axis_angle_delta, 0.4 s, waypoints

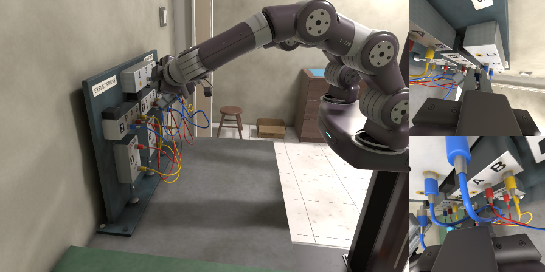R 692 84 302, 65 49 -59, -1 -77 -64, 12. L 690 138 389, 64 -66 -39, 0 -50 87, 12. Base. Camera 428 923 592, 13 -90 -42, -99 -15 0

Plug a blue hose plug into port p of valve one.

right position: 0.0 0.0 0.0; rotation: -0.95 0.28 -0.15 0.2; gripper: 0.0
left position: 0.0 0.0 -0.1; rotation: 0.08 -0.72 -0.69 0.2; gripper: 0.0
base: 0.0 0.0 0.0
